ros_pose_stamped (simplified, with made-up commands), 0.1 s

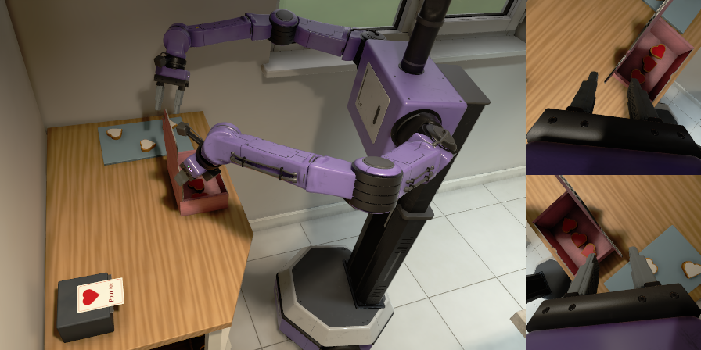R 705 -132 210, 16 52 -84, 96 -28 1, 48. L 634 162 210, 39 -39 -83, -72 -69 -1, 47. Base. Camera 600 957 971, -14 -72 -68, -99 10 11
right_pose: {position: {x: 0.7051, y: -0.1320, z: 0.2099}, orientation: {x: -0.765, y: -0.578, z: -0.230, w: 0.167}}
right_gripper: {position: 0.0476}
left_pose: {position: {x: 0.6336, y: 0.1619, z: 0.2101}, orientation: {x: 0.881, y: -0.377, z: 0.267, w: 0.107}}
left_gripper: {position: 0.0471}
base: {forward: 0.0000, left: 0.0000, turn_left: 0.000}

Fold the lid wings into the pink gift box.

right_pose: {position: {x: 0.7052, y: -0.1320, z: 0.2098}, orientation: {x: -0.765, y: -0.578, z: -0.230, w: 0.167}}
left_pose: {position: {x: 0.6335, y: 0.1622, z: 0.2096}, orientation: {x: 0.881, y: -0.377, z: 0.267, w: 0.106}}
base: {forward: 0.0002, left: 0.0000, turn_left: 0.000}
